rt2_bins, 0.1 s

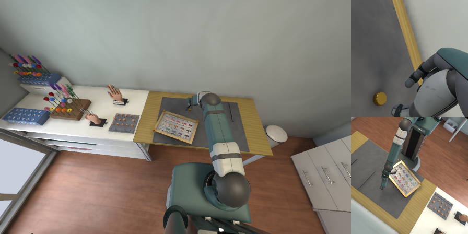R 758 117 83, 13 -24 -96, 87 49 0, 21, tips 15 21 124, 15 72 125, 7 43 74. Base. Camera 11 181 967, 56 6 -83, 11 -99 0

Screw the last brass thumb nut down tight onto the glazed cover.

0 128 128 117 128 128 128 198 128 128 128 128 128 128 128 128 128 128 128 128
